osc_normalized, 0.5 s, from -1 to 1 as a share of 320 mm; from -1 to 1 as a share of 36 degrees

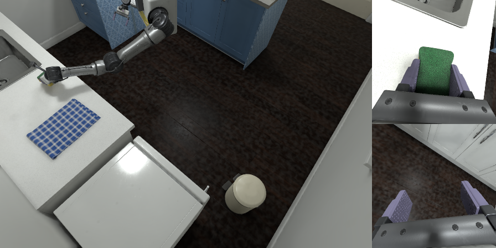R 195 -405 824, 58 44 -68, 80 -46 38, 94. L 785 149 969, 47 -61 -63, -80 -61 0, 52. Base. Camera 424 1322 2051, -23 -43 -87, -91 41 4

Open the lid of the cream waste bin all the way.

[0.266, 0.255, 0.037, -0.060, 0.068, 0.185, -1.00, -0.313, 0.024, 0.101, 0.053, -0.002, -0.019, -0.06, 0.000, 0.000, 0.000]
